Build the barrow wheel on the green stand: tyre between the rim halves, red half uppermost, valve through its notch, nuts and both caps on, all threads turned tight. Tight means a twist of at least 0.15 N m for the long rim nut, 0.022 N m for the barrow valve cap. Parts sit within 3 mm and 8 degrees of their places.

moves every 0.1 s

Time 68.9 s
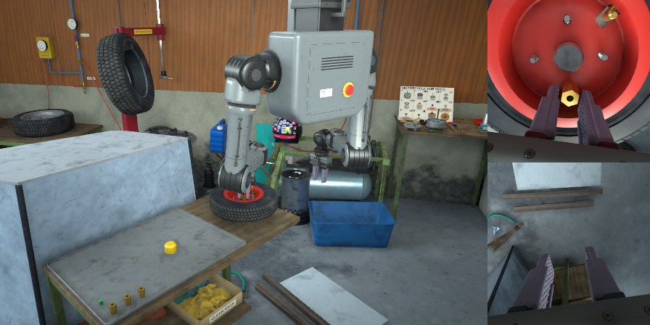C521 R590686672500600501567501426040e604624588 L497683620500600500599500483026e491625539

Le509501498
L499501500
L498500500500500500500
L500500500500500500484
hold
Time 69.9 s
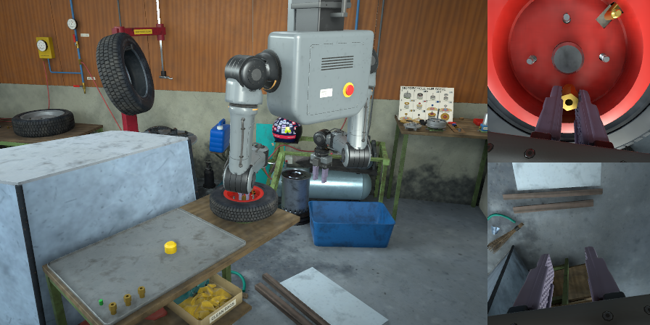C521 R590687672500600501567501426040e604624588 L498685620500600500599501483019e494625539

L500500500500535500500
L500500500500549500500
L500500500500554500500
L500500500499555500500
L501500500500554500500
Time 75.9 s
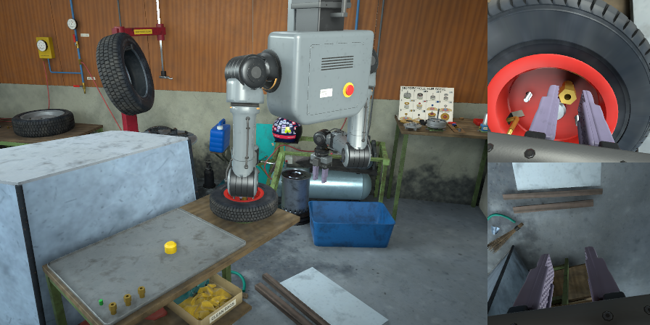C521 R590687672500600501567501426040e604624588 L498681620500600500412500453027e496625530

L500500500500445500500
L500500500500445500500
L500500500500446500500
L500500500500446500500
L500500500500446499500
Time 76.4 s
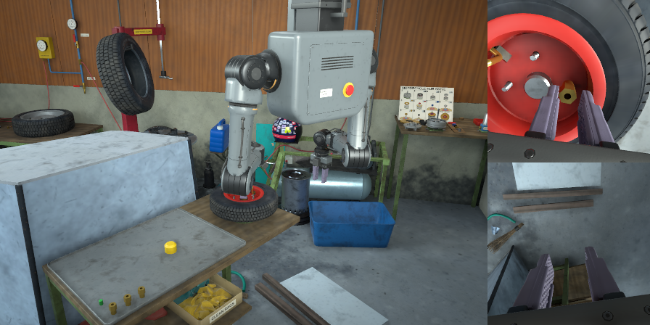C521 R590687672500600501567501426040e604624588 L498681620500600500486500401027e492625535

L500500500500446499500
L501500500499446500500
L500500500499446500500
L499500500500445500500e495500505
L500500500500445500500e500500499
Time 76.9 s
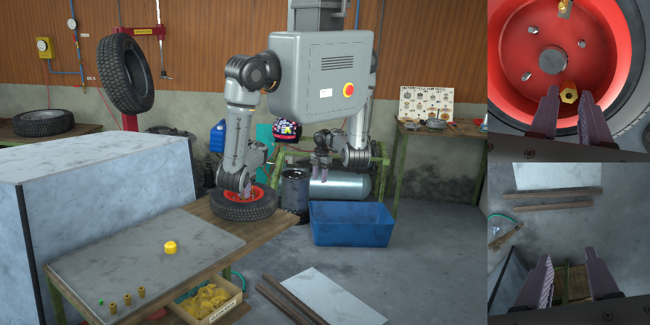C521 R590687672500600501567501426040e604624588 L498681620500600500585500447027e488625540

L500504500500458500500
L500510501500480500500
L501512500
hold
hold
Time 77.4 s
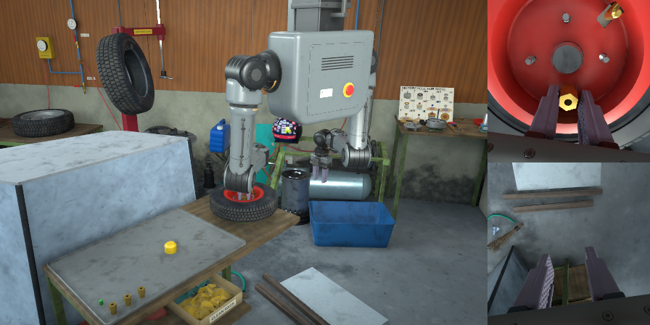C521 R590687672500600501567501426040e604624588 L498685620500600500599500483027e494625540

hold
L500500500500500500484
L500500500
hold
hold
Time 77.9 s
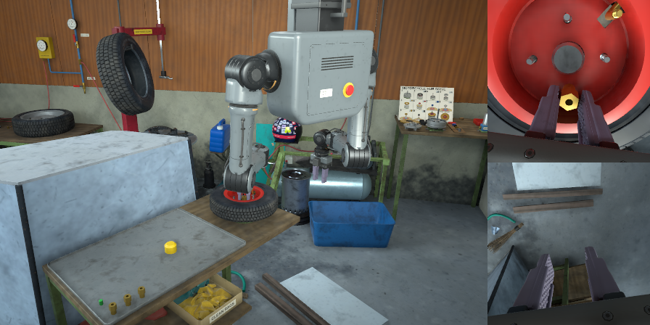C521 R590687672500600501567501426040e604624588 L498685620500600500599500483027e494625540

hold
hold
hold
hold
L500500500500513500500
L500500500500535500500
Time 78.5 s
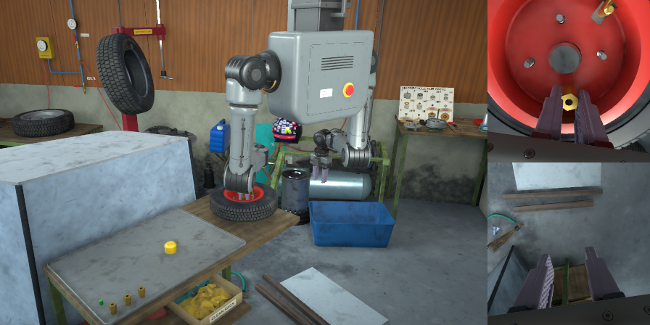C521 R590687672500600501567501426040e604624588 L498685620500600500595500468019e494625539

L500500500500550500500
L500500500500554500500
L500500500500554500500
L500500500500555500500
L501500499500555500500
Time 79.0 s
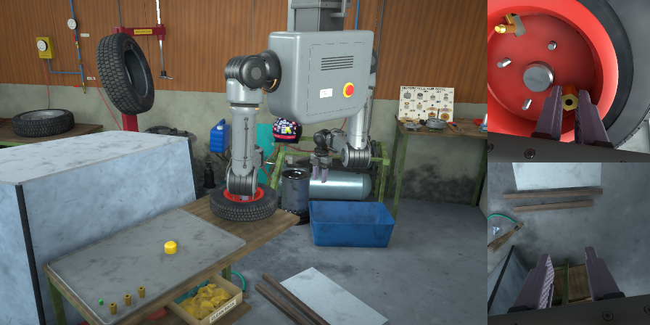C521 R590687672500600501567501426040e604624588 L498685620500600500521500402019e496625534

L501500499500555500500
L501500499500555500500
L501500499500554500500
L501500498500554500500
L501500498500555500500
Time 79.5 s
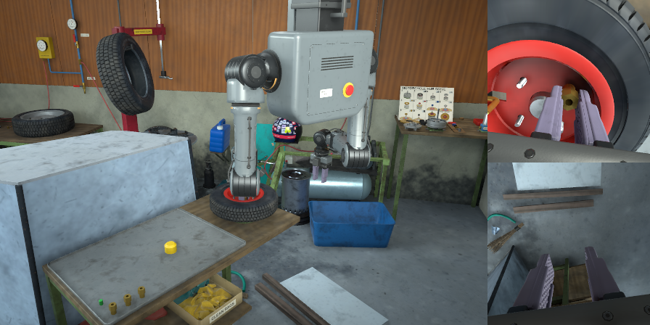C521 R590686672500600501567501426040e604624588 L498685620500600500426500433019e498625530

L501500498500555500500
L500500498500555500500
L500500497500555500500
L500500497500554500500
L499500497500554500500
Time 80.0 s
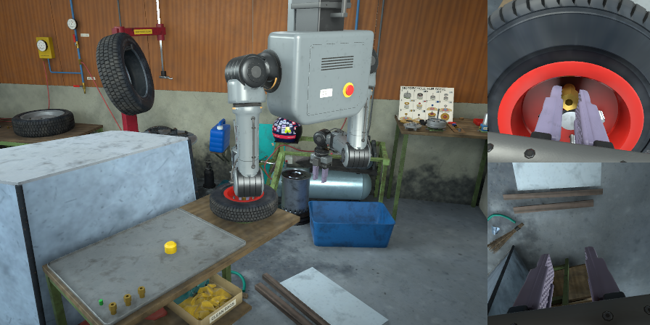C521 R590686672500600501567501426040e604624588 L498685620500600500405500531019e501625530

L499500497500554500500
L499500497499555501500
L499500497499555501500
L498499498500554501500
L498499498500554501500
